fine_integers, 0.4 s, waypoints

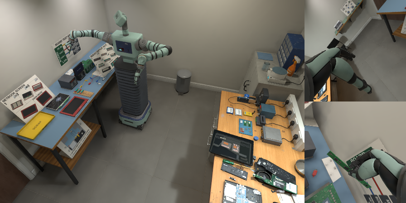R 216 -651 330, -1 0 -100, 43 -90 0, 0, tips 13 33 104, 21 44 105, 5 46 105. L 486 340 342, -1 0 -100, -100 0 1, 81, tips 13 10 103, 18 -89 104, 3 -89 105. Base. Camera 1718 980 1413, -66 -27 -70, -36 93 -2
21628,-65125,33008,-30628,-6893,86,0,1289,3263,10369,2058,4433,10537,538,4563,10463,48602,33972,34160,22188,-22185,-107,8060,1269,1028,10333,1783,-8899,10428,339,-8947,10526,0,0,0

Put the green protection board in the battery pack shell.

20773,-64951,33250,-30723,-6805,-1,0,1364,3831,10176,1959,4083,10409,516,4414,10345,47747,34160,34459,22212,-22205,-8,8060,1267,1025,10333,1784,-8896,10429,339,-8945,10527,-7073,3478,-1955
